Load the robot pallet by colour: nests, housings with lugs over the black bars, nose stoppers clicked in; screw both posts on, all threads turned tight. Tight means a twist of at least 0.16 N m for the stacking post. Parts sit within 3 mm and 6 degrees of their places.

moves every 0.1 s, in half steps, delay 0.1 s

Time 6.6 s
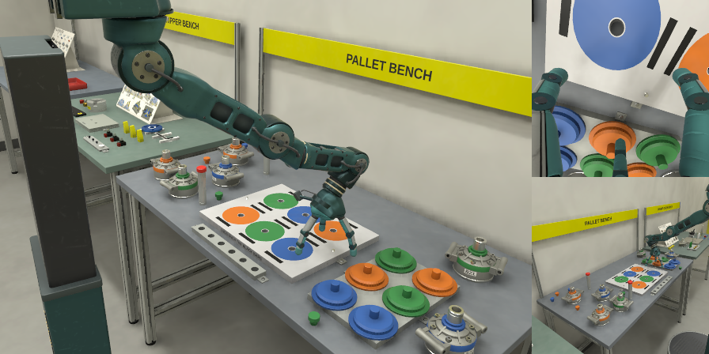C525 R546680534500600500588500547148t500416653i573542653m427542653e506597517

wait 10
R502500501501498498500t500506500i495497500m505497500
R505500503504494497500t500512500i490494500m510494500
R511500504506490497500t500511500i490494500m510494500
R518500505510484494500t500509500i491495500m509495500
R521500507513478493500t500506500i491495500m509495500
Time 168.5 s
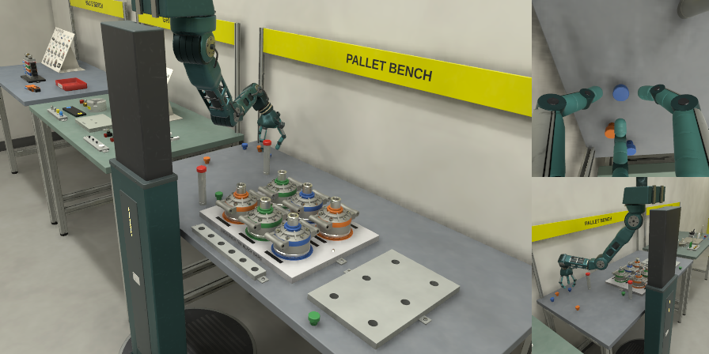C525 R510683728500600500400500495056t500464652i531518652m469518652e469629665

hold
hold
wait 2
R503502499
hold
hold
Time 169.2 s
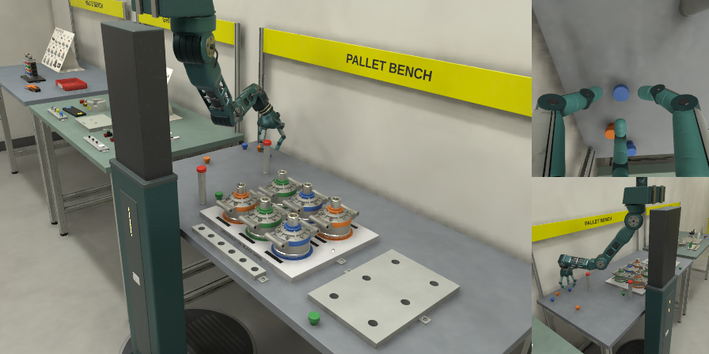C525 R510684728500600500400500495056t500464652i531518652m469518652e469629666

Rt500499501i499500500
R499504497t500504501i496497500m504498500
R500512496
R502520497t500505500i496497500m504498500
R501522498t500506500i496497500m504498500
R500522500t500506500i496498500m504498500
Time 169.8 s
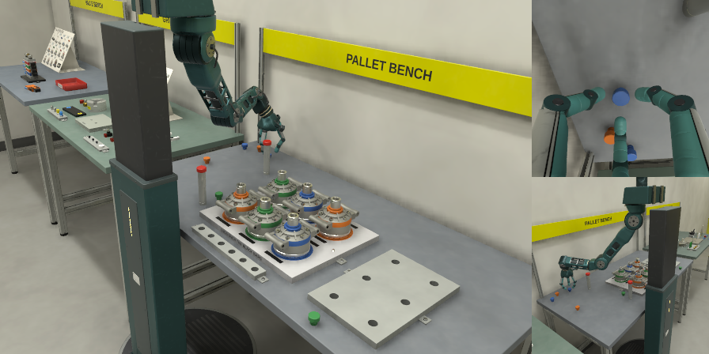C525 R510688727500600500400500495046t500469653i526515652m473516652e469629665

R500518500t500506500i496497500m504498500
R500512500t500506500i496497500m504498500
R500506500t500506500i496497500m504498500
R500504500t500506500i496497500m504498500
Rt500506500i496497500m504498500
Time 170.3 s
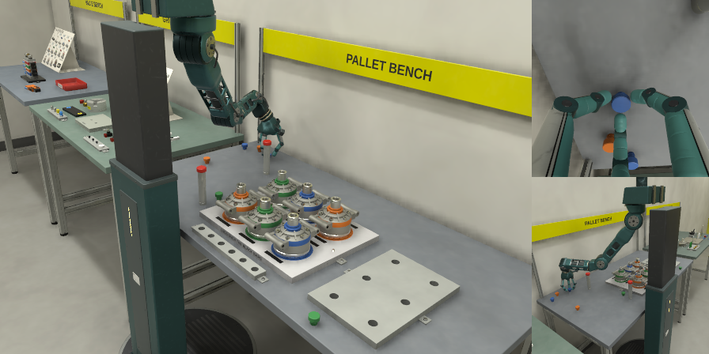C525 R510691728500600500400500495030t500479653i520512653m478513652e469629665

Rt500506500i496497500m504498500
Rt500506500i495497500m504497500
Rt500502499i498499499m501499499
Rt500505497i493496497m506496497
Rt500509495i488493493m512493494
Rt500512494i485492492m514492493
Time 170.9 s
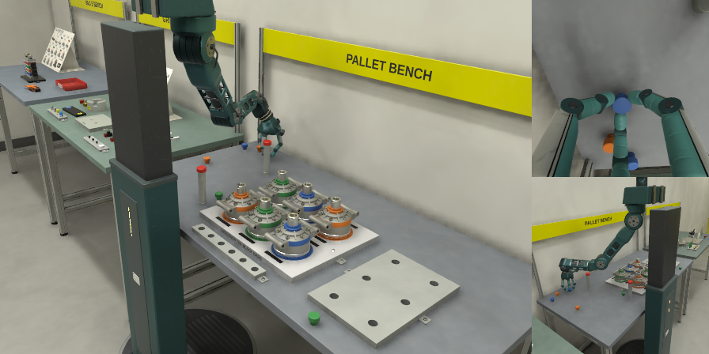C525 R510691728500600500400500495024t500483653i518510653m481511652e469629665

hold
hold
R501490498
R500478500
R500462500
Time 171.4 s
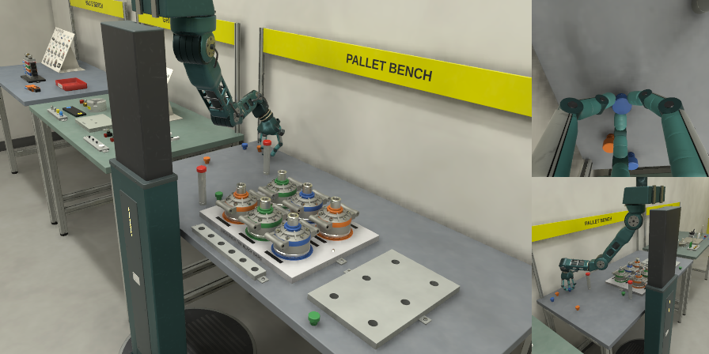C525 R510690728500600500400500495022t500483652i517510652m481511652e469629665

R501446498
R507438488500502500500
R514438476500506500500
R525444452500510500500
R534450432500516500500
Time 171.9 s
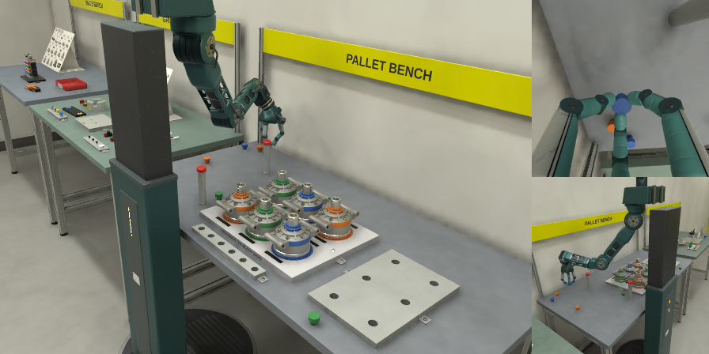C525 R512674724500600501400500498022t500483652i517510652m481511652e470631662

R539462414499520502500
R540470408499522502500
R537480401497524501500
R533484400498524499500
R531486400498522499500
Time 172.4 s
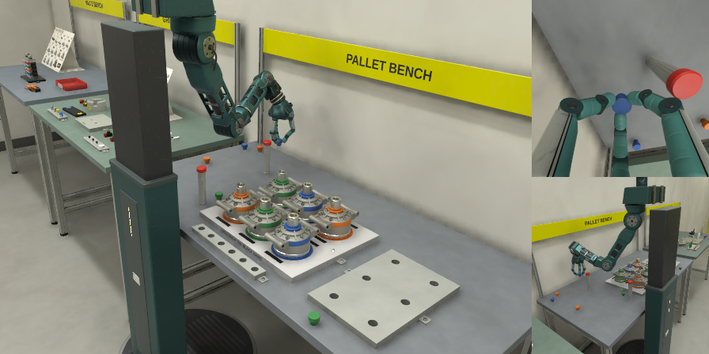C525 R522666699500600501402500518022t500483652i517510652m481511652e473636650

R527486398500522500500
R524488396499524502500
R520488394497524501500
R519486396498524499500
R517486397498524499500
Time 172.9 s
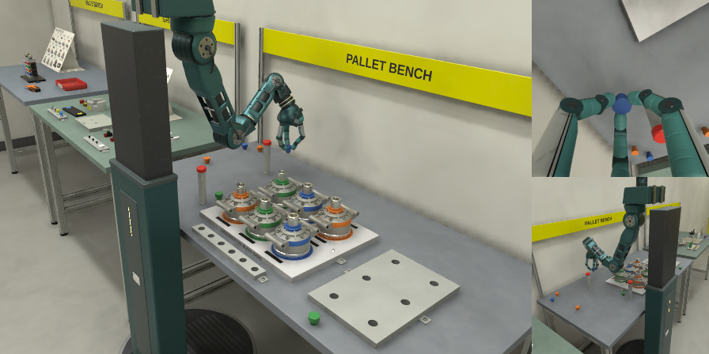C525 R529662674500600501407500536022t500483652i517510652m481511652e474640640

R515486396497524501500
R513486395497524501500
R513486395500522500500
R513488395500522500500
R511486394497524501500
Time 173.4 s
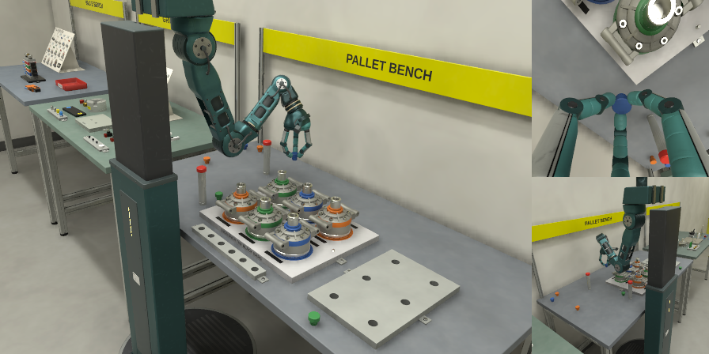C525 R533658646500600501417499556022t500483652i517510652m481511652e474643629

R510486396497524501500
R512486397498522499500
R515486396498522499500
R515488400497522501500
R515490408497522501500
